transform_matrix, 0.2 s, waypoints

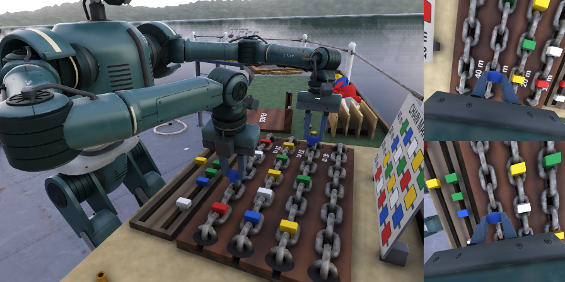R 446 -95 75, -1 21 -98, 100 0 -1, 29. L 585 174 76, -1 -21 -98, -100 1 1, 29. Base. Camera 640 -607 399, -39 82 -41, 91 42 -3
right matrix: 0.005 1.000 -0.013 0.446 0.978 -0.003 0.210 -0.095 0.210 -0.013 -0.978 0.075; gripper: 0.029
left matrix: -0.010 -1.000 -0.008 0.585 -0.978 0.011 -0.206 0.174 0.206 0.006 -0.979 0.076; gripper: 0.029
base: 0.000 0.000 0.000

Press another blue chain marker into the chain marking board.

right matrix: 0.005 1.000 -0.010 0.446 0.977 -0.002 0.212 -0.094 0.212 -0.010 -0.977 0.073; gripper: 0.016
left matrix: -0.010 -1.000 -0.003 0.587 -0.979 0.010 -0.204 0.176 0.204 0.001 -0.979 0.074; gripper: 0.016
